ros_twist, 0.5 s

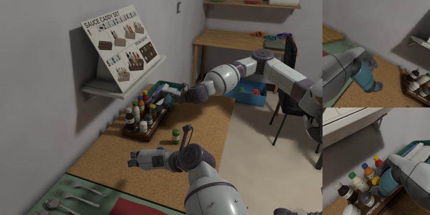R 903 -183 97, 61 57 -55, 68 -73 0, 28, tips 22 32 153, 30 79 154, 5 82 154. L 769 197 145, 46 -65 -61, -81 -58 1, 56, tips 22 -20 153, 30 -96 154, 6 -96 155. Base. Camera 487 792 768, 30 -79 -53, -94 -35 0

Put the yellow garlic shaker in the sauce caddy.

right_twist: {linear: {x: 0.000, y: -0.001, z: -0.020}, angular: {x: 0.00, y: 0.00, z: 0.00}}
right_gripper: {position: 0.014}
right_thumb: {thumb_x: 0.000, thumb_y: 0.000, thumb_z: 0.000}
right_index: {index_x: 0.000, index_y: 0.000, index_z: 0.000}
right_middle: {middle_x: 0.000, middle_y: 0.000, middle_z: 0.000}
left_twist: {linear: {x: 0.000, y: 0.000, z: 0.000}, angular: {x: 0.00, y: 0.00, z: 0.00}}
left_gripper: {position: 0.055}
left_thumb: {thumb_x: 0.000, thumb_y: 0.000, thumb_z: 0.000}
left_index: {index_x: 0.000, index_y: 0.000, index_z: 0.000}
left_middle: {middle_x: 0.000, middle_y: 0.000, middle_z: 0.000}
cmd_vel: {linear: {x: 0.000, y: 0.000}, angular: {z: 0.000}}
